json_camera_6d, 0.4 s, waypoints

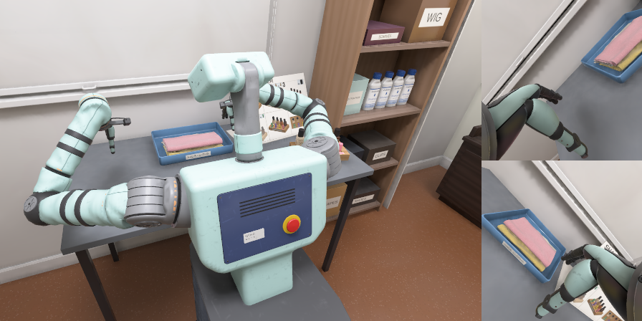R -46 -149 1104, -6 80 59, -38 -57 73, 81, tips 13 -11 103, 18 87 105, 3 89 105. L -444 -60 982, -5 80 60, 38 57 -73, 81, tips 13 11 103, 18 -87 105, 3 -89 105. Base. Camera 707, 4 -82 -56
{"right": {"position": [-0.046, -0.149, 1.104], "rotation": [-0.922, 0.184, -0.340, -0.382, -0.568, 0.729], "gripper": 0.081, "thumb": [0.013, -0.011, 0.103], "index": [0.018, 0.087, 0.105], "middle": [0.003, 0.089, 0.105]}, "left": {"position": [-0.444, -0.060, 0.982], "rotation": [0.922, -0.194, 0.335, 0.384, 0.566, -0.730], "gripper": 0.081, "thumb": [0.013, 0.011, 0.103], "index": [0.018, -0.087, 0.105], "middle": [0.003, -0.089, 0.105]}, "base": [0.000, 0.000, 0.000]}

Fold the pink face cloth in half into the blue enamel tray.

{"right": {"position": [-0.037, -0.142, 1.082], "rotation": [-0.922, 0.187, -0.338, -0.384, -0.542, 0.748], "gripper": 0.081, "thumb": [0.013, -0.011, 0.103], "index": [0.018, 0.089, 0.105], "middle": [0.003, 0.089, 0.105]}, "left": {"position": [-0.478, -0.041, 0.953], "rotation": [0.919, -0.192, 0.343, 0.391, 0.540, -0.745], "gripper": 0.081, "thumb": [0.013, 0.010, 0.104], "index": [0.018, -0.089, 0.105], "middle": [0.003, -0.089, 0.105]}, "base": [0.000, 0.000, 0.000]}
